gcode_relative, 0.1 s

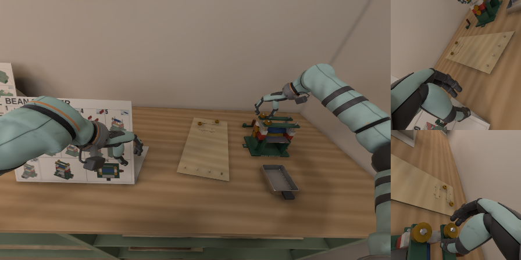R 576 -447 176, 0 0 -100, 83 55 0, 36, tips 12 15 104, 20 63 105, 5 63 105. L 459 84 162, 0 0 -100, -76 65 0, 30, tips 12 -18 105, 20 -61 105, 5 -61 105. Base. Camera 174 -24 475, 75 -22 -63, -24 -97 4

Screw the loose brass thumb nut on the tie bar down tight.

T1 G91 G1 X-0.6 Y0.2 Z0.2 A0.4 B0.1 C8.8 S34.9
T2 G91 G1 X0.3 Y0.0 Z-0.1 A0.0 B0.0 C0.0 S29.9
